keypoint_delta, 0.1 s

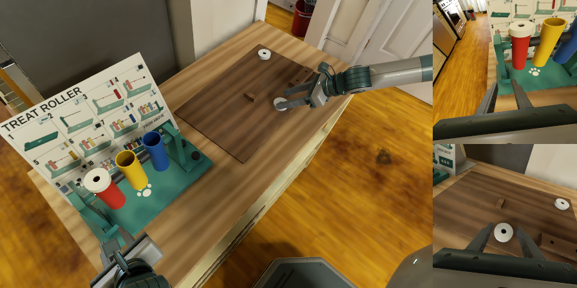R 258 716 663, -64 69 34, 47 0 88, 68. L -243 635 134, -53 67 51, 69 0 72, 40. Base. Camera 1623, 0 84 54, 100 0 0

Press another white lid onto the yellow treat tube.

R495517501499499500499499500 L500500500500500500500500500 B500500500
